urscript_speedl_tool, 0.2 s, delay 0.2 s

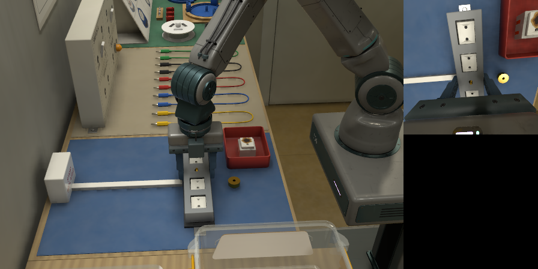R -18 685 784, 1 100 1, 100 -1 5, 56. Base. Camera 718, -1 60 80, 100 1 0

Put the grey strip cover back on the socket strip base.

speedl(in_tool([0.003, -0.004, 0.016, 0.00, 0.00, 0.00]), a=5)
rq_move(149)
set_base([0.000, 0.000, 0.00])
